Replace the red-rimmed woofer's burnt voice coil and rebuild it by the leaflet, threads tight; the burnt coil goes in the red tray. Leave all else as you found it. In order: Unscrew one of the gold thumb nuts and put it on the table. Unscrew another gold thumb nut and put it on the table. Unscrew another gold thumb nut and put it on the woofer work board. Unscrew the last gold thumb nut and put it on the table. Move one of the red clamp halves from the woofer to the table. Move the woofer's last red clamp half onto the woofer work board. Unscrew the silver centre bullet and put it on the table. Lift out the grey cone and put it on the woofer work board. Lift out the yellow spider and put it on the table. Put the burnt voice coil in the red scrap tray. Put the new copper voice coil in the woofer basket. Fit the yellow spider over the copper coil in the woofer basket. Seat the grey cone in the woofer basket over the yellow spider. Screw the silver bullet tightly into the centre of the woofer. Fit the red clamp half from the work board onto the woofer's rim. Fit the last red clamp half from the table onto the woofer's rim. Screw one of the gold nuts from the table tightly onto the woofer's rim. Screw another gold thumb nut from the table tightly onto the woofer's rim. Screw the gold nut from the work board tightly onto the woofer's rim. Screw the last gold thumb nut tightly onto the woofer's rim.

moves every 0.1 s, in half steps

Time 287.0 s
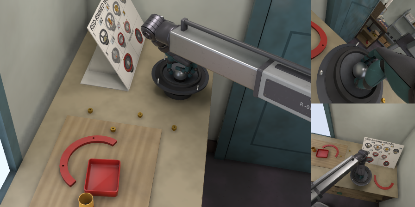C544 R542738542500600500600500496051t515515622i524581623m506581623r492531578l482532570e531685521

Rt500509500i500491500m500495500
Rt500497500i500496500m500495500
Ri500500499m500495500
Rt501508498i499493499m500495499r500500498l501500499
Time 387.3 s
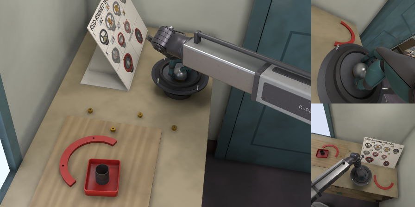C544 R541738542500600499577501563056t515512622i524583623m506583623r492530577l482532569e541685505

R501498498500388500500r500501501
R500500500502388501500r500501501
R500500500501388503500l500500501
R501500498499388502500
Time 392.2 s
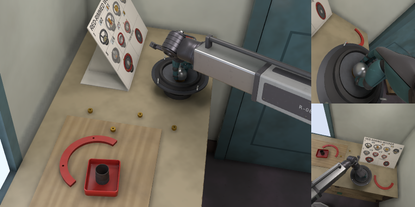C544 R541738542499600500562501578043t515518622i524575623m507575623r492529564l483531556e549685500

R498500499499612497500t503526493m499485496
R498502499499610497500
R497502501499610497500t503528491i498483497m500484495
R497500501499590497500t502516497i499491499m500491498r500500499
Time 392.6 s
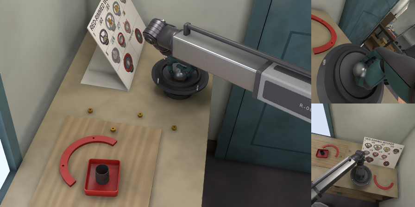C544 R542739542499600501600501509042t515518622i524575623m506576623r492529564l483531556e533685516

R497500501499548497500t500501500i500499500m500499500r499500500
Rt501499500i500501500m500501500r499500500l501500500
Rr500500499l500500499
Rt501499500i500501500m500500499r500500499l501500500
Rt500499500m500500499l500500501
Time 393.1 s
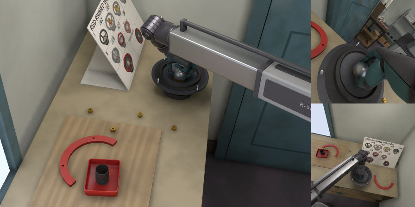C544 R541739542500600500600500496047t515516622i524578623m506578623r492529564l483531556e531685521

Rt500495500i500504500m500504500l500500501
Rt500495500i499506500m500506500r500500503l500500505
Rt500496500r499501509l500499507
Rt500499500i500503500m500502500l500501507
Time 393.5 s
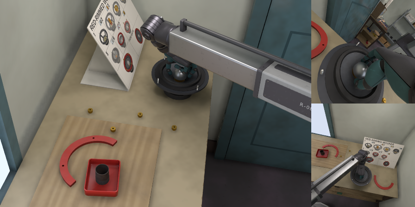C544 R541739542500600500600500496057t515511622i523583623m506584623r492529570l482530561e531685521

R500500500500480500500l500501505
R500500500497436501500r500501503l500500505
R500500500497402501500r500501503l500500505
R500498500500392500500r500501503l500500505
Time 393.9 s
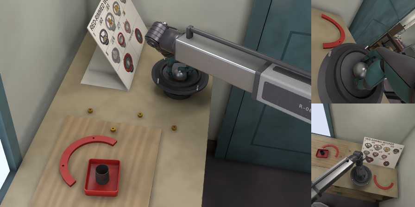C544 R541739542500600499589501547056t515512622i524583623m506583623r492530575l482531567e535685512

R500498500502390501500r500501503l500501502
R501500498502388501500l500501502
R501500498502388501500l500501502
R500498500500388500500l500501502
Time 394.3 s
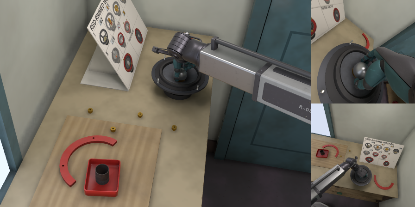C544 R541739542501600499535501594056t515512622i524583623m506583623r492531578l482532569e553685498

R500498500499388502500
R500500500498390504500
R502500501500390504500
R501498503501396503500
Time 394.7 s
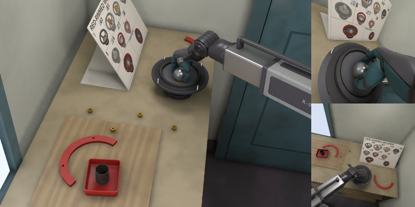C544 R541738542501600499446501584056t515512622i524583623m506583623r492531578l482532570e573684500

R499498502501398503500
R499498502498394504500
R499498502496390503500
R498498504496388503500
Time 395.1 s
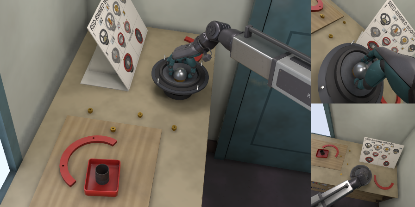C544 R542738542502600501404502529056t515512622i524583623m506583623r492531578l482532570e582684516

R499500502496390503500
R499500502496388503500
R499500502496388500500
R499500502496388500500
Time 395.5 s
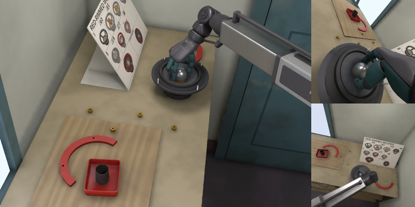C544 R542738542500600501420501440056t515512622i524583623m506583623r492531578l482532570e576684537

R497500501496390500500
R497500501496390498500
R499500502496404498500
R497500501496446498500
